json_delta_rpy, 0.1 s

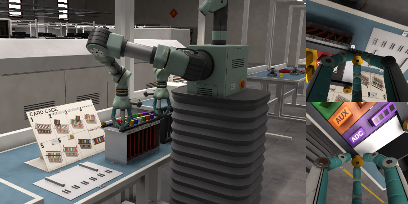R 409 -138 199, 0 0 -100, 35 -94 0, 30, tips 0 -23 147, 20 12 146, -20 12 147. L 413 197 200, 0 0 -100, -70 71 0, 19, tips 0 18 147, 14 -8 146, -15 -9 146. Base. Camera -562 1376 627, 55 -81 -20, -83 -56 2

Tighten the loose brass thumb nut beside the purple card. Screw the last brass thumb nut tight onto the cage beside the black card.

{"left": {"grip": 0.03, "thumb": {"thumb_x": 0.0, "thumb_y": 1.1, "thumb_z": 0.5}, "index": {"index_x": 1.0, "index_y": -0.9, "index_z": 1.0}, "middle": {"middle_x": -1.5, "middle_y": -1.0, "middle_z": 1.0}}}
